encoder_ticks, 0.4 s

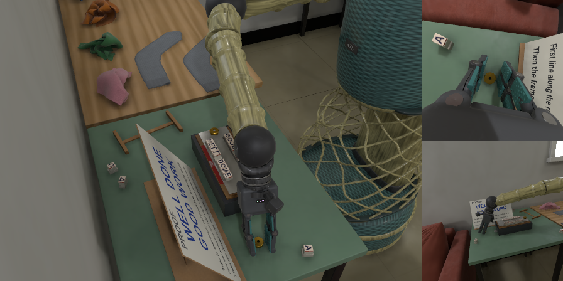R joints 95 -9 79 72 98 54 1, 718 449 27, 8 43 -90, 98 -19 0, 31. Torso joints 487. Camera 973 863 822, -24 -67 -70, -94 35 -2
3131,1950,2942,2869,3167,2667,2058,31,487

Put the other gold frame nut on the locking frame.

3150,1936,2957,2850,3188,2725,1922,31,486
